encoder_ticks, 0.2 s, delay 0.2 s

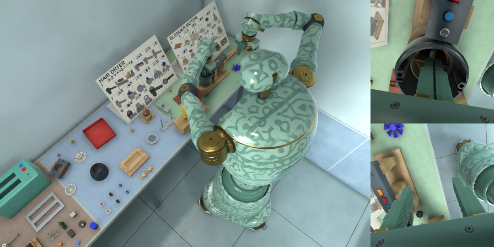R joints 117 65 -95 124 -117 117 -78, 399 -283 1046, 0 0 -100, -99 -14 0, 58. L joints 85 -17 -76 48 107 -116 21, 516 -119 918, 0 0 -100, -99 -16 0, 1. Torso joints 297. Base. Camera -185 541 2029, 41 -29 -86, -63 -77 -4
3380,2788,964,3455,719,3382,1155,58,3018,1855,1186,2595,3264,726,2282,1,297,0,0,2048

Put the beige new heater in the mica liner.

3380,2787,964,3454,719,3382,1154,58,3011,1854,1184,2592,3254,735,2276,0,297,0,0,2048
